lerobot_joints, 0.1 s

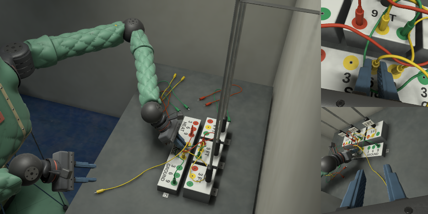R joints 136 72 -122 137 -97 36 67, 629 -207 307, 60 58 -55, 32 -81 -50, 30. L joints 90 51 -99 115 -137 66 77, 831 201 59, 68 -1 -73, -1 -100 1, 12. Torso joints 506. Base. Camera 1031 -835 1249, -21 71 -68, 95 30 1
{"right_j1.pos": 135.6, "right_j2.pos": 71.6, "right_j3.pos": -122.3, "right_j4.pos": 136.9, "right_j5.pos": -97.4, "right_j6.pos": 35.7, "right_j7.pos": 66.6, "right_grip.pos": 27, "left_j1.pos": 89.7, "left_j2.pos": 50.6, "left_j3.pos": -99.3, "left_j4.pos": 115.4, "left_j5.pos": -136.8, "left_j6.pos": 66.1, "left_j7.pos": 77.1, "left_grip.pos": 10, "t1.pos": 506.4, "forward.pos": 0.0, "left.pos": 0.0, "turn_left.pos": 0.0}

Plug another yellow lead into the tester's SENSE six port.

{"right_j1.pos": 135.5, "right_j2.pos": 71.4, "right_j3.pos": -122.3, "right_j4.pos": 136.7, "right_j5.pos": -97.3, "right_j6.pos": 35.6, "right_j7.pos": 66.6, "right_grip.pos": 27, "left_j1.pos": 89.1, "left_j2.pos": 50.2, "left_j3.pos": -99.5, "left_j4.pos": 114.4, "left_j5.pos": -135.6, "left_j6.pos": 65.7, "left_j7.pos": 76.4, "left_grip.pos": 0, "t1.pos": 505.7, "forward.pos": 0.0, "left.pos": 0.0, "turn_left.pos": 0.0}
